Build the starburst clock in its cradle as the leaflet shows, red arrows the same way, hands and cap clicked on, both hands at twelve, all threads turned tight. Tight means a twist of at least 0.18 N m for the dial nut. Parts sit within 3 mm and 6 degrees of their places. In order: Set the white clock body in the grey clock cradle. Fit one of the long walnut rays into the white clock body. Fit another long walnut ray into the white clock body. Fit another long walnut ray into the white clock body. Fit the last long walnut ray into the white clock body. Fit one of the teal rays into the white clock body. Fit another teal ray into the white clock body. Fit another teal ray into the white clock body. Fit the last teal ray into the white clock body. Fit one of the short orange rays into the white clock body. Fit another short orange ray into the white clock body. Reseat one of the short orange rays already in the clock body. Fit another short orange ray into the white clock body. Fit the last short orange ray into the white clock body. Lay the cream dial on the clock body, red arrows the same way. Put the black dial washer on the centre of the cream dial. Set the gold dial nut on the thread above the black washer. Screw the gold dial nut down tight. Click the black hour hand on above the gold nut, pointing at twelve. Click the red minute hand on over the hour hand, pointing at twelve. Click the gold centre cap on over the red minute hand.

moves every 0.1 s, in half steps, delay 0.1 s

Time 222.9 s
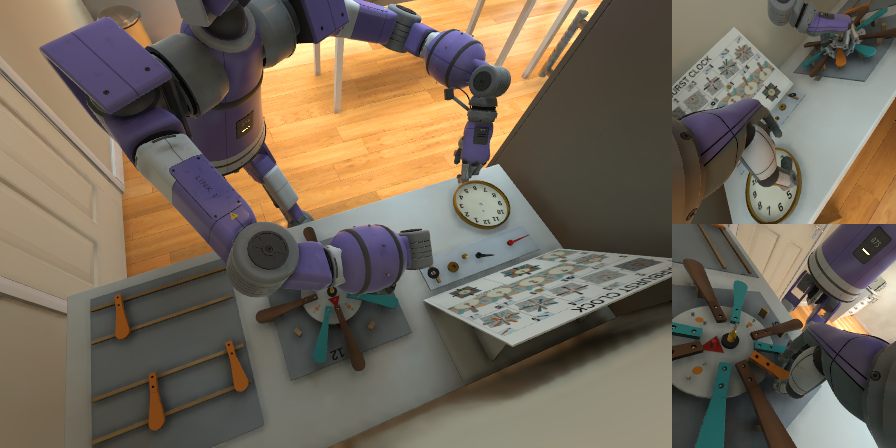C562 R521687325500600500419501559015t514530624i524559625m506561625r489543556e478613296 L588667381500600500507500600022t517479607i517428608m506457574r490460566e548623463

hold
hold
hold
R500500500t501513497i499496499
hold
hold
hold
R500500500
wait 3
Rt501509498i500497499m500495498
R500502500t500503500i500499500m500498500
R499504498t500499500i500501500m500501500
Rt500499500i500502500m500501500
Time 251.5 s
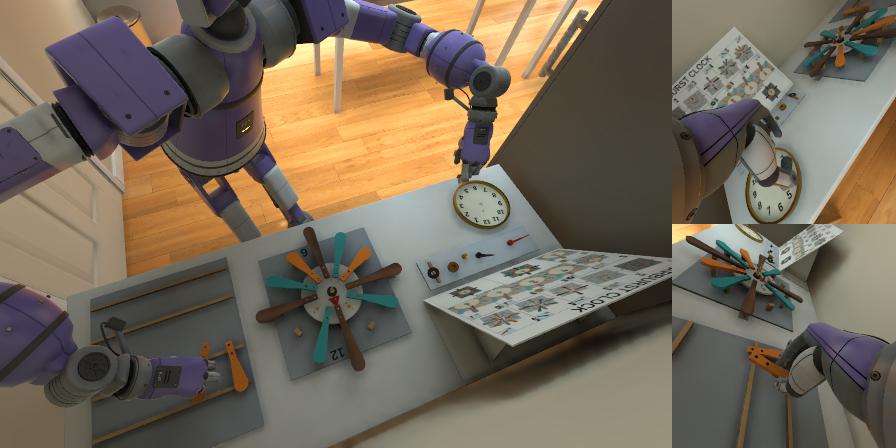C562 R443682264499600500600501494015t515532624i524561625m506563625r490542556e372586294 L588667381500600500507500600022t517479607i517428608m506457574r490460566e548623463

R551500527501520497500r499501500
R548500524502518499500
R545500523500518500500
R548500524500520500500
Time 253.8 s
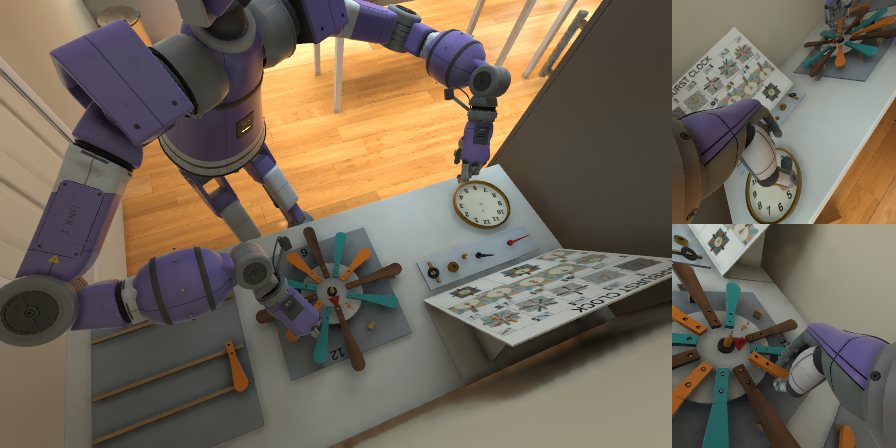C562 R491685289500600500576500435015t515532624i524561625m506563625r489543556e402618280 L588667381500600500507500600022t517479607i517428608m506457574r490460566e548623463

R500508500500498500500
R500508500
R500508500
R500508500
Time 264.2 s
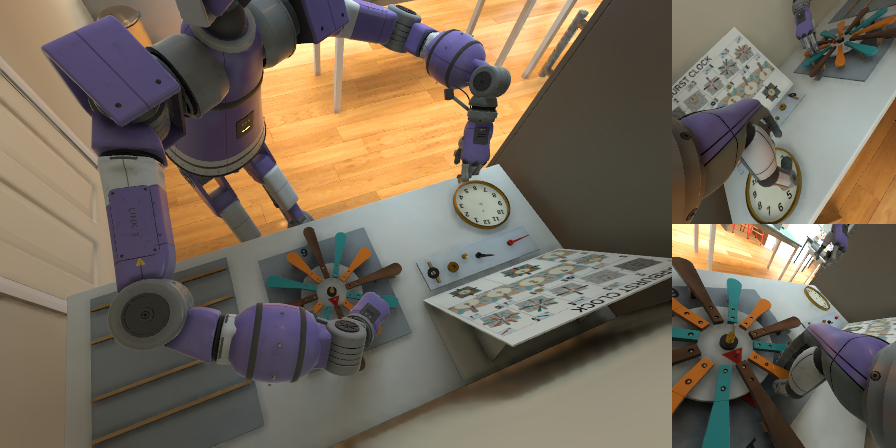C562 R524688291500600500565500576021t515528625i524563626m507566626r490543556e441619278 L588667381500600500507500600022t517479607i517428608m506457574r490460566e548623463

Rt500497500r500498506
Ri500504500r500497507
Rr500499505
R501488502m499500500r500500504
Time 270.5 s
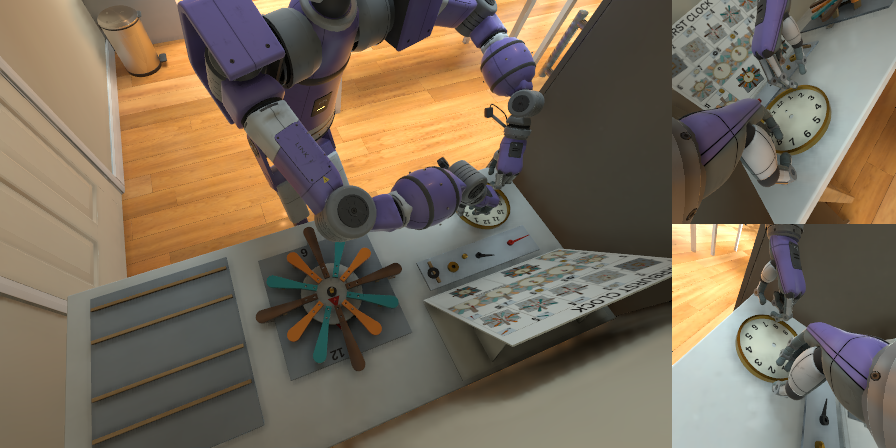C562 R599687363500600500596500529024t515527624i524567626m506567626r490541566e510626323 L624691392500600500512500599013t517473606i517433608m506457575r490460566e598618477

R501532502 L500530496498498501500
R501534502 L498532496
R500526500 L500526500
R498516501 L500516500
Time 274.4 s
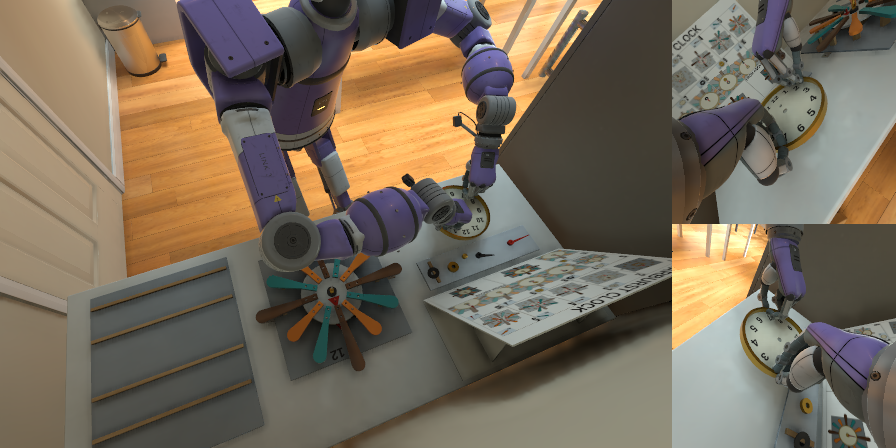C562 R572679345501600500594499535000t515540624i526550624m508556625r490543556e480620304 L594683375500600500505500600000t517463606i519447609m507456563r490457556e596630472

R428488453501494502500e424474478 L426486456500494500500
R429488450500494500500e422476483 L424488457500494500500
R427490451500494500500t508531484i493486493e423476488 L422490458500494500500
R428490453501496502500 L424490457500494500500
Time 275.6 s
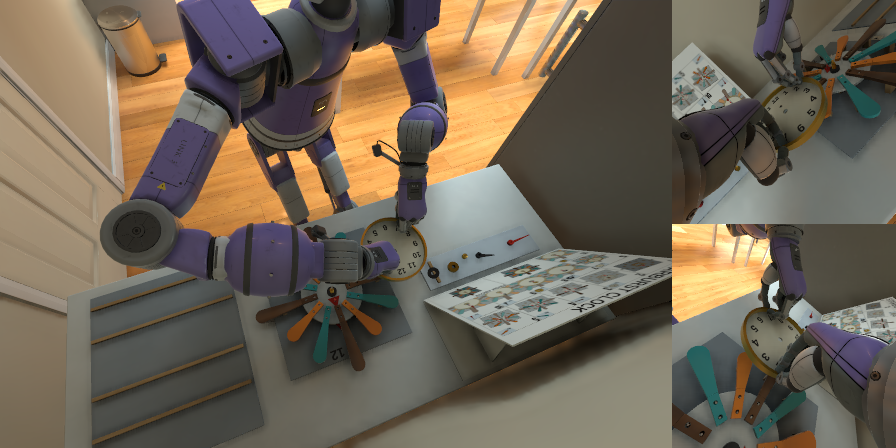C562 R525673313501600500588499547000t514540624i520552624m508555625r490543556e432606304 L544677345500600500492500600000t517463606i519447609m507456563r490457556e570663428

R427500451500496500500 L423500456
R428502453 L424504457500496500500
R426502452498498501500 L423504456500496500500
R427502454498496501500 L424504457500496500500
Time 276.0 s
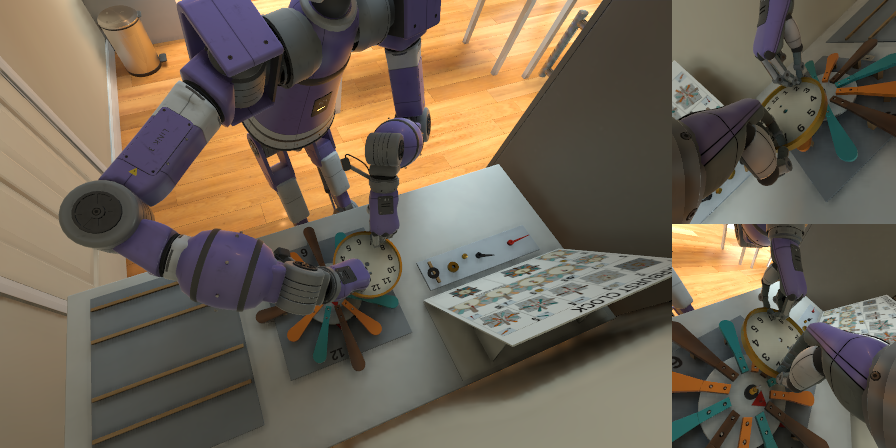C562 R509672303501600500587499549000t513540624i518552624m508555625r490543556e421602310 L527676335500600500489500599000t517463606i519447609m507456563r490457556e557665414

R428502453 L425504459500496500500e449492448
R439502460501498502500 L437504464e470486450
R456502470 L455504472500498500500e488486458
R477502483 L474504487501498502500e496490477
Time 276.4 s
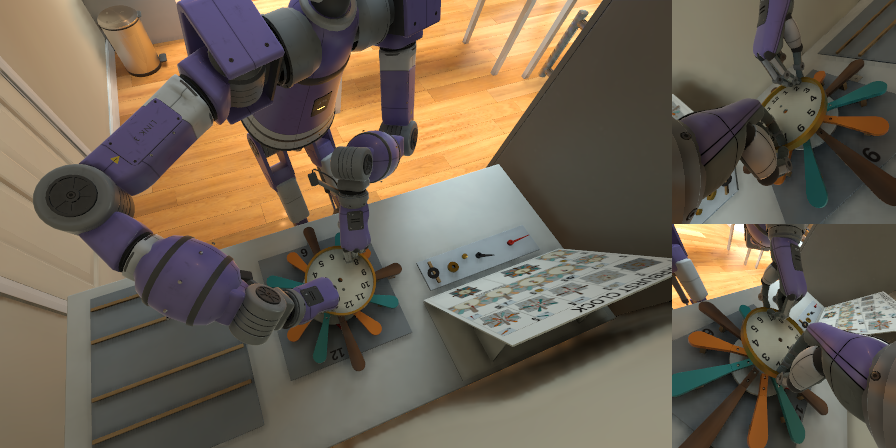C562 R495673294501600501586499551000t513540624i518552624m507555625r490543556e416600313 L512677326501600500487500599000t517463606i519447609m507456563r490457556e550662403

R493500495
R499500498498500501500 L501502502
R500500500
Lt504482489i504519484m500499500
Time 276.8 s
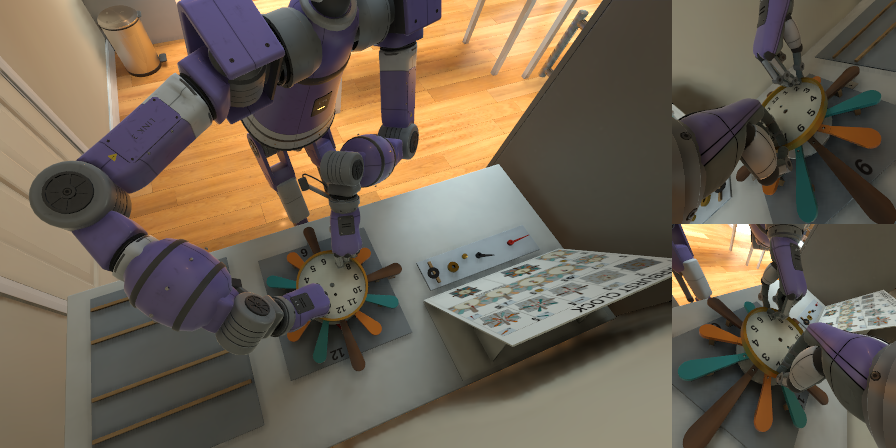C562 R493673292500600500585500552000t513540624i518552624m508555625r490543556e416600313 L510677325500600500486500599000t517463606i519447609m507456563r490457556e550662402

hold
hold
R500502500498502496500 L503504501499500498500
R497504499494502494500 L503508501494500494500e518498499
R496506500493502492500 L503512501492502490500e528494496
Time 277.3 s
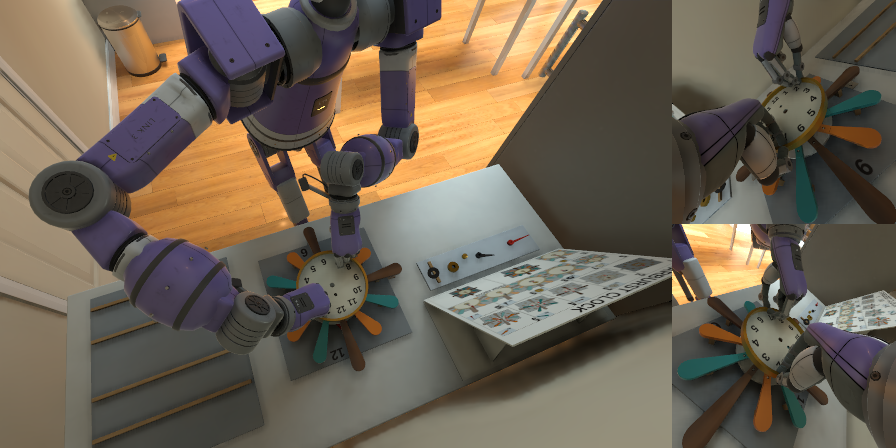C562 R493673292502600499586499552000t513540624i518552624m508555625r490543556e415600314 L510677325501600499487501599000t517463606i519447609m507455563r490457556e551661402

R496508502493502492500 L503514501495502491500e523494496
R498510501 L503514501
R500512500t509531484i501484492m497481489 L501514502
R500512500 L501514502
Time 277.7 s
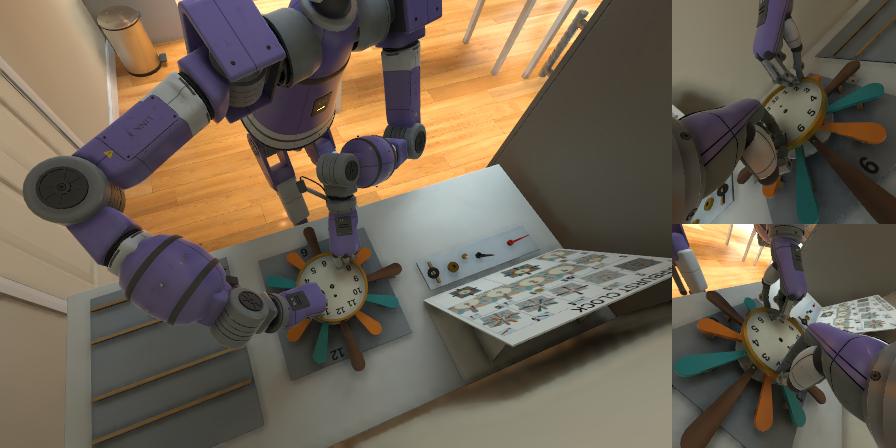C562 R492675292506600496586497551000t513540624i519552624m507555625r490543556e413600315 L510680325506600495488505599000t517463606i519447609m507455563r490457556e554661402

R500510500 L503514501
R500510500i498486493 L503512501
R500510500 L501512502
R500510500 L501512502
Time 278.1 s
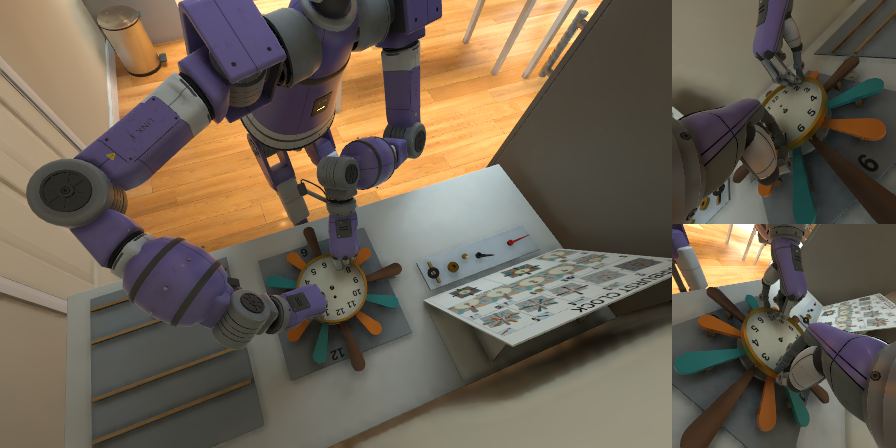C562 R493678292506600496586497551000t513540624i519552624m507555625r490543556e414601314 L510682325506600495488505599000t517463606i519447609m507455563r490457556e554661403

R501510497i501484492 L501512502
R501510497 L501512502
R500510500 L501512502
R500510500i496490495 L501510502
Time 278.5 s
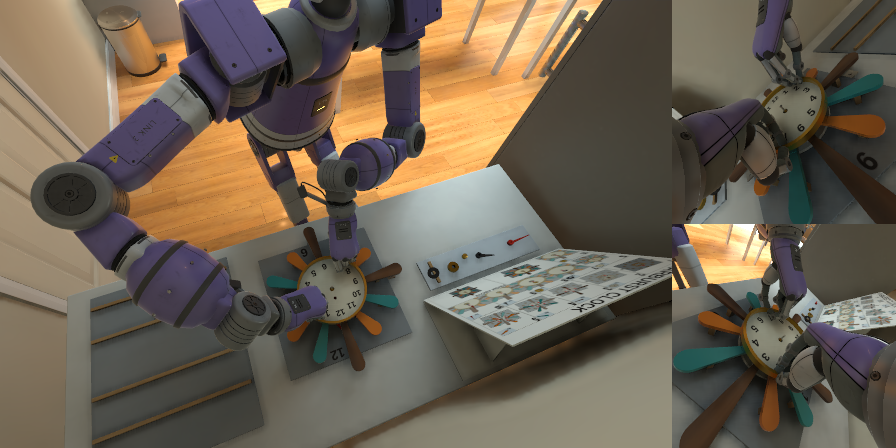C562 R493680292506600496586497551000t514540624i526550624m507555625r490543556e415602314 L510685325506600496488505599000t517463606i519447609m507455563r490457556e554662404

R499510498 L501512502
R499510498 L501512502
R499512498 L501512502
R500512500t510530485i495488494m498480488 L501512502
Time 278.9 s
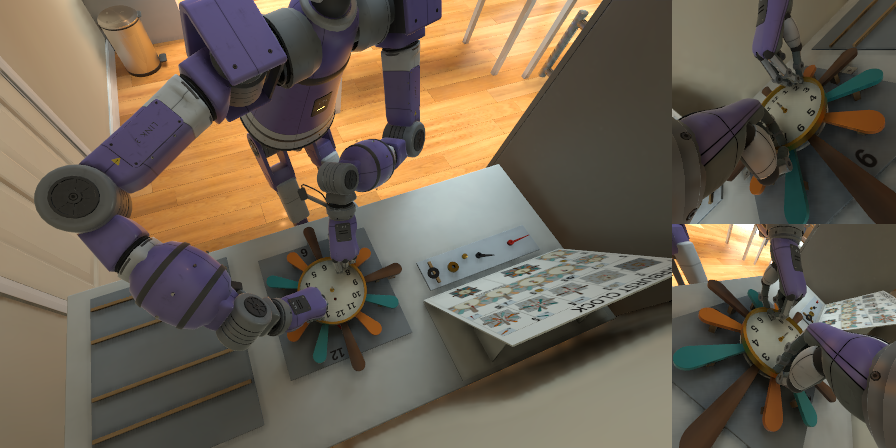C562 R493683292506600496586497551000t514540624i525551624m507555625r490543556e415603314 L510687325506600495488505599000t517463606i519447609m507455563r490457556e554662405

R500508500 L501508502
L501504502
Ri497487493m499481488
hold
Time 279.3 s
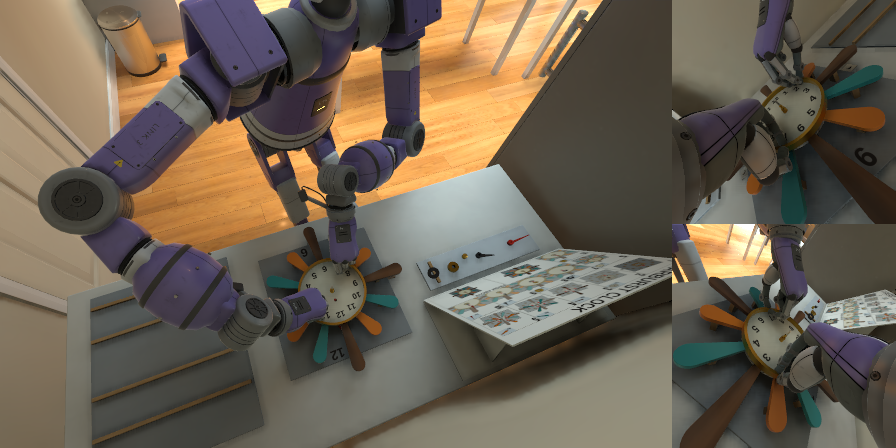C562 R493684293506600496586497551000t512540624i522551624m505556626r490543556e416603313 L510688325506600495488505599000t517463606i519447609m507455563r490457556e554662405

hold
Rt512530484i501484492
R500500500500500500500 L500500500500500500500
hold
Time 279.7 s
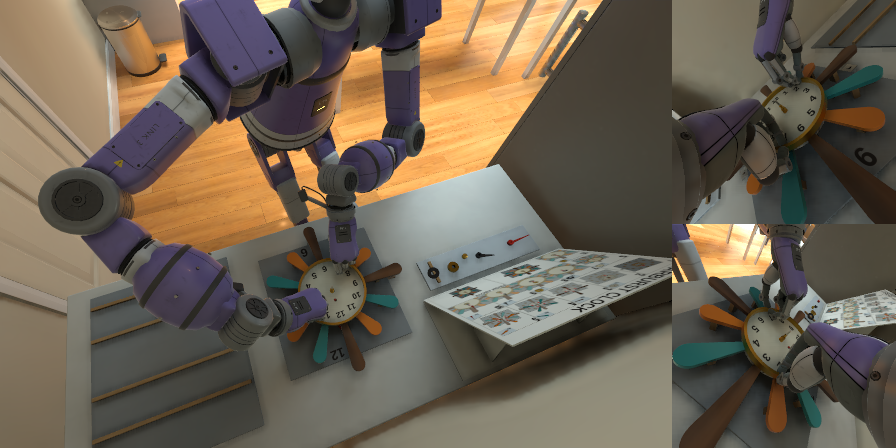C562 R493684293506600496586497551000t513540624i521551624m507555625r490543556e416603313 L510688325506600495488505599000t517463606i519447609m507455563r490457556e554662405

Ri498487494m498481489
hold
Rt506519493i498493497m498488494 Lt503489494i502513491
R499498498t502504499i499499500m500498499 L500502500t500498499i500502499
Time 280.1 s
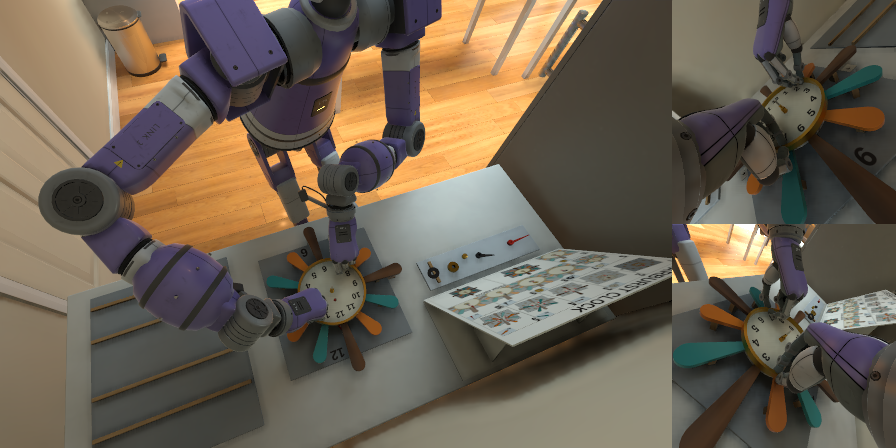C562 R493684293506600496586497552000t513539624i524550624m506555625r490543556e416603313 L510688325506600495489505599000t517463606i519447609m507455563r490457556e554662406

R498498496497502499500t501499500i500501500m502500500 L501502502500498500500t500501500i500499500
Rt501499500i500502500m501501500 Lt500502500i500498500
R499500498500502500500t501498500i500502499m501501499 Lt500503500i500498500
Rt501498500i500502500m500502499 Lt500503500i500497500
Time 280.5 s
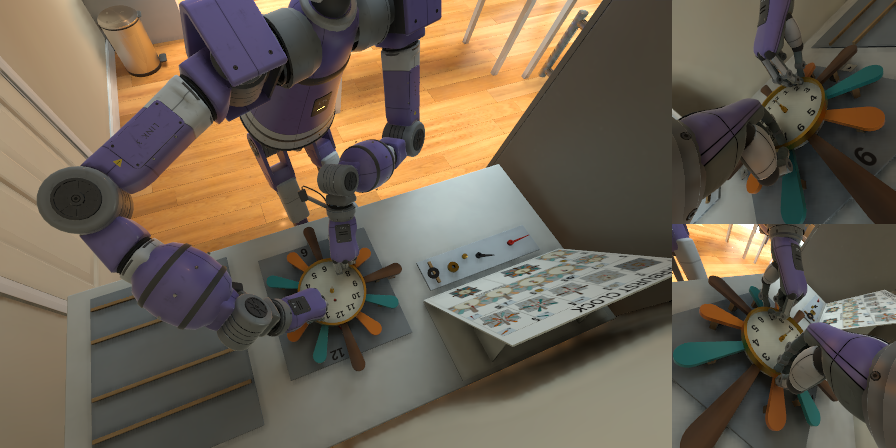C562 R492684292506600496586497551003t513538624i524553624m507558626r490543556e415603314 L510688325506600495488505599000t517465606i519446609m507455563r490457556e554662406

Rt501493500i500508500m500506499r500499503 Lt500507500i499490500m500501503r500501503
Rt501492500i500510501m499508499r500499505 Lt500508500i498486499m500501506r500501505
Rm499506500r500499505 Lt501505500i498487499r500501505
Rm500502500r500499505 Lt500501500i498495499m500500506r500501506
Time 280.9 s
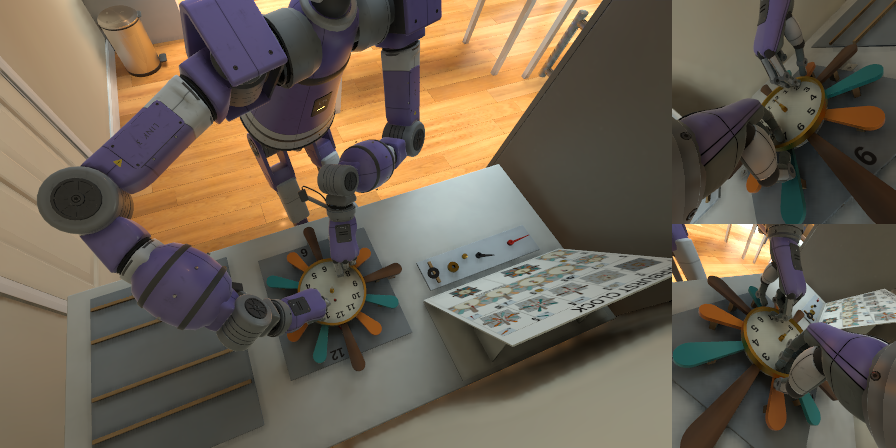C562 R493684292506600496586497550019t515530624i524563625m506565625r490542560e415603314 L510688325506600495488505599013t517472606i518433608m507456568r490459561e554662406

Ri500502501r500499505 Lt500499500i499502500m500500505r500501505
Rm500499500r500498504 Lt500499500i500504500m500501505
R500492500 L499494498
R500472500 L499478498
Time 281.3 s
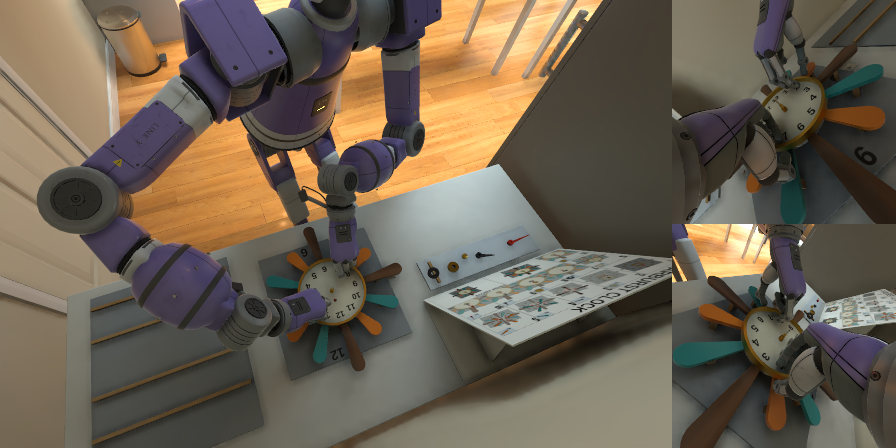C562 R492683292506600496586497550021t515529624i524565626m507565625r490540566e415603314 L510688325506600495488505599011t517471606i517435608m507457574r490460565e554662406

R500458500 L500462500
R500456500 L500448500
R501464502 L500442500e501486472
R500482500 L500452500e514480467
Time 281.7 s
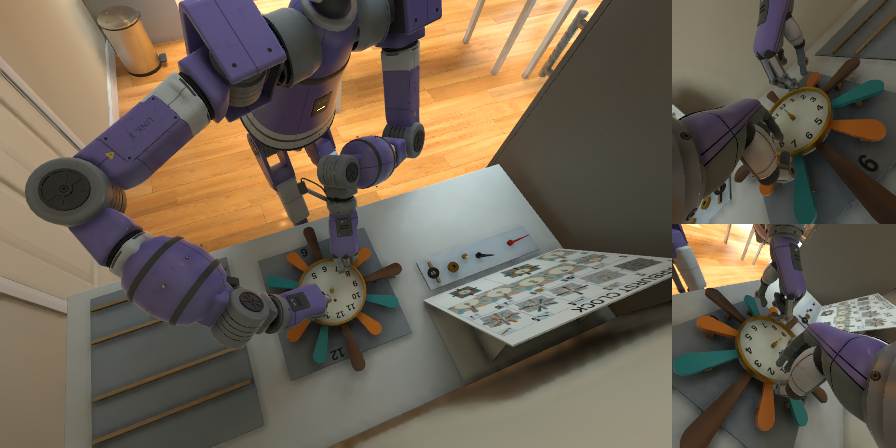C562 R493674292506600495586497551021t515529624i524565626m506565625r490540566e413600315 L510678325506600495488506599010t517471606i517435607m507457574r490460566e554661402

L500470500e519480472
R500500500 L500486500
hold
hold
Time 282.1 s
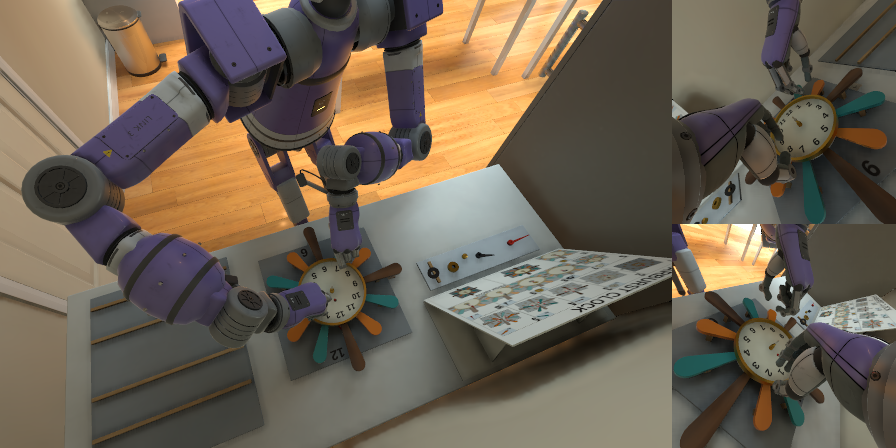C562 R492674292506600496586497550021t515529624i524565626m506565625r490540566e413599315 L510673325506600495488505599010t517471606i517435607m507457574r490460566e556658398

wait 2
B500500498
B501500491
B502500479
B504500466
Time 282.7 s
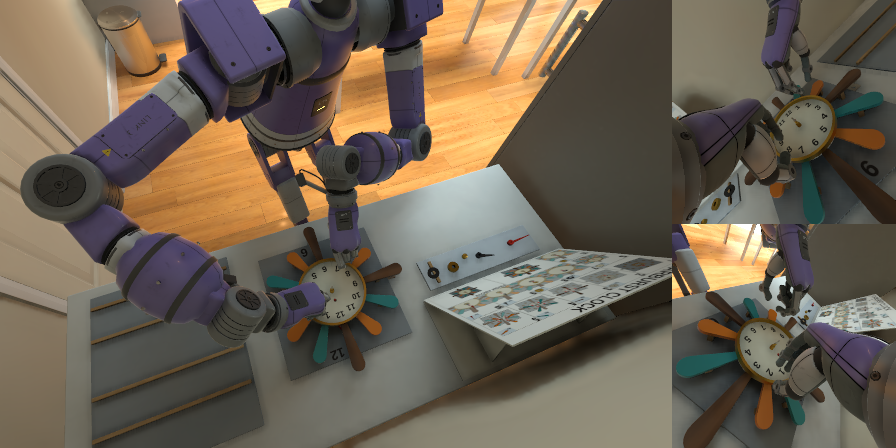C562 R490674292506600496587497549021t515529624i524565626m506565625r490540566e410599317 L509673325506600495490505599010t517471606i517435607m507457574r490460566e556658396

B505500455
B506499444
B506499437
B507499430
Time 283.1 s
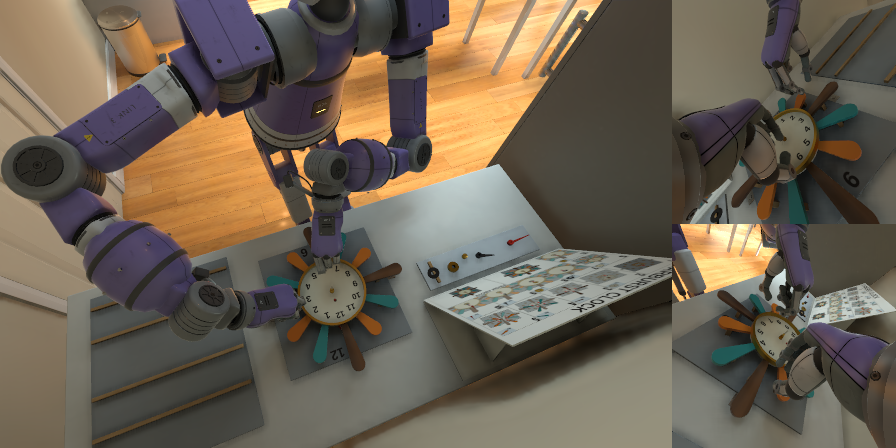C562 R473674292505600495593497535021t515529624i524565626m506565625r490540566e396599330 L496674321505600494504505600010t517471606i517435607m507457574r490460566e553658383

B508500426
B508500424
B507499426
B507499428
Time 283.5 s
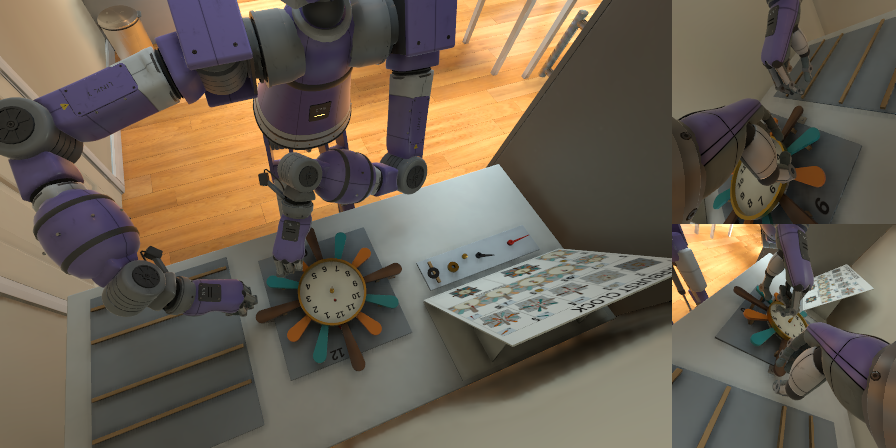C562 R448674296504600494599497513021t515529624i524565626m506565625r490540566e381599351 L477674320504600493527505596010t517471606i517435607m507457574r490460566e545658367

B507499432
B507499437
B506500448
B504500457
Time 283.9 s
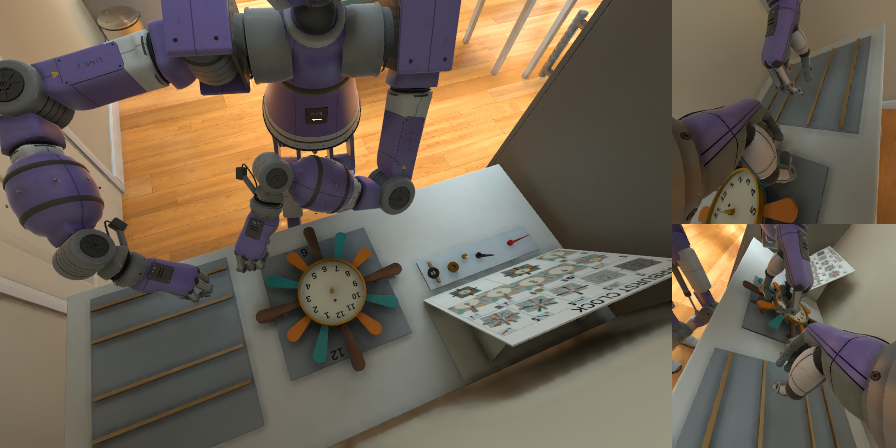C562 R426674305502600493600497493021t515529624i524565626m506565625r490540566e372599371 L459674322502600493545505589010t517471606i517435607m507457574r490460566e537658355

B503500469
B502500481
hold
hold
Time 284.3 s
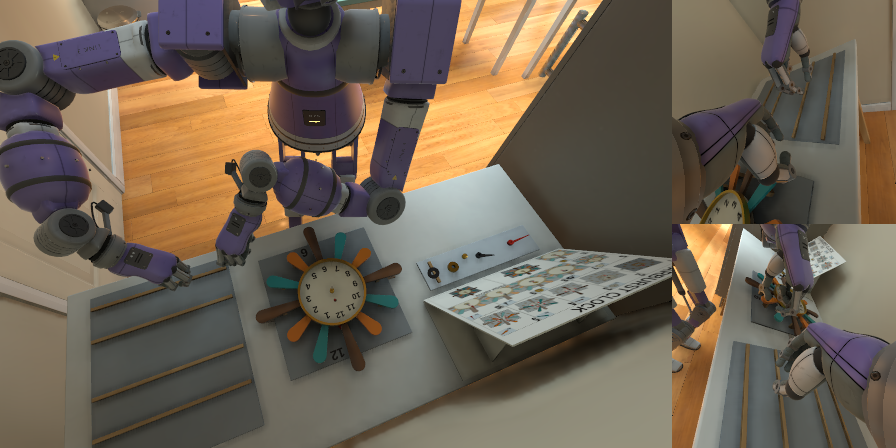C562 R417674310502600493599497485021t515529624i524565626m506565625r490540566e370599378 L452674324502600493553505585010t517471606i517435607m507457574r490460566e533658352

hold
hold
hold
Rt506502501i500506501m500502501
Rt530516496i501522501m500515503r500499509
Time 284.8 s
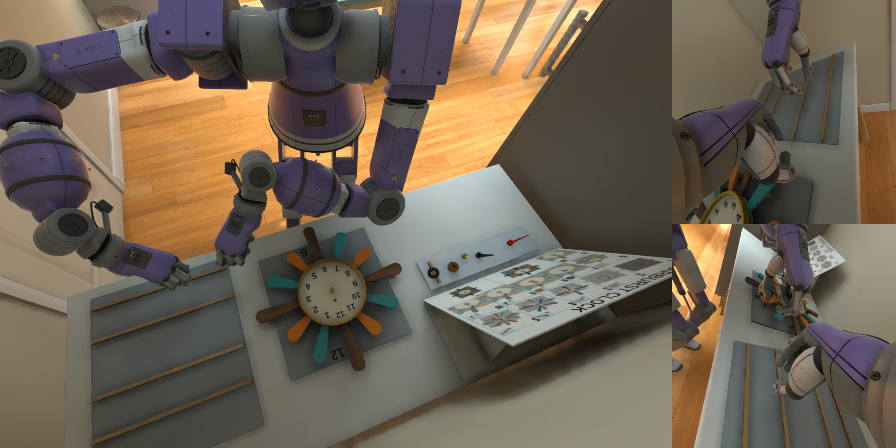C562 R418674310502600493599497485021t515529624i524565626m506565625r490540566e370599378 L452674324501600493553505585010t517471606i517435607m507457574r490460566e533658352

Rt547534484i503552492m500540504r498511536
Rt544550467i502564478m499568490r495554553
Rt518556457i501551474m498572473r493597527
Rt491546464i500528479r494594494
